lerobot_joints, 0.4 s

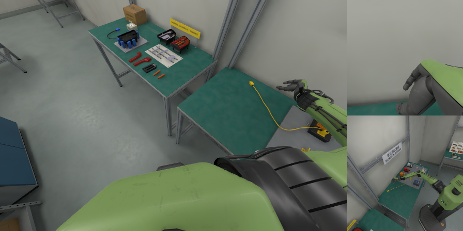R joints -19 75 65 -6 139, 474 -718 99, 74 7 -66, 28 -93 22, 18, tips 15 24 124, 15 71 125, 7 43 74, -10 40 66. Torso joints 667. Base. Camera 115 -13 595, 48 -9 -87, -18 -98 0
{"j1.pos": -18.7, "j2.pos": 75.3, "j3.pos": 65.0, "j4.pos": -6.5, "j5.pos": 138.8, "grip.pos": 19, "thumb_x.pos": 15.4, "thumb_y.pos": 24.1, "thumb_z.pos": 124.0, "index_x.pos": 15.4, "index_y.pos": 70.6, "index_z.pos": 125.3, "middle_x.pos": 6.5, "middle_y.pos": 43.4, "middle_z.pos": 74.0, "ring_x.pos": -10.1, "ring_y.pos": 40.2, "ring_z.pos": 66.0, "t1.pos": 667.3, "forward.pos": 0.0, "left.pos": 0.0, "turn_left.pos": 0.0}

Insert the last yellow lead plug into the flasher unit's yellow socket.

{"j1.pos": -4.9, "j2.pos": 61.2, "j3.pos": 76.6, "j4.pos": -33.5, "j5.pos": 132.2, "grip.pos": 19, "thumb_x.pos": 15.3, "thumb_y.pos": 24.2, "thumb_z.pos": 124.0, "index_x.pos": 15.3, "index_y.pos": 70.6, "index_z.pos": 125.3, "middle_x.pos": 6.5, "middle_y.pos": 43.6, "middle_z.pos": 73.3, "ring_x.pos": -10.1, "ring_y.pos": 40.2, "ring_z.pos": 66.1, "t1.pos": 667.3, "forward.pos": -0.1, "left.pos": 0.0, "turn_left.pos": 0.0}
